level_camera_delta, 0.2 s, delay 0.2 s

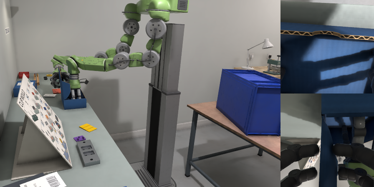R -489 402 1393, 35 52 -78, 91 0 41, 16, tips 19 -17 131, 18 15 131, -18 22 131, -18 -22 131. L -399 491 1365, 0 100 0, 44 0 -90, 126, tips 18 74 147, 18 -74 147, -18 -74 146, -18 74 147. Base. Camera 505, 2 29 96, 100 -5 0

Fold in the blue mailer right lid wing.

R499501498499501500496t500504500i500501500m500500500r500500500 L502512500500500500492t500492502i500501500m500503501r500495502 B500500500
